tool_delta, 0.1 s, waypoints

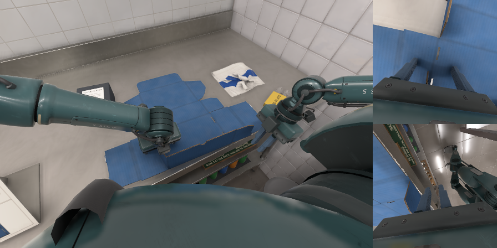R 226 465 293, -31 94 -14, 41 0 -91, 20. L -88 492 305, -14 94 31, 91 0 41, 85. Base. Head -24 51. Camera 509, 0 78 63, 100 0 0

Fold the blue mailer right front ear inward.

R505470513500500500530 L498500511501501500501 B500500500 E499498
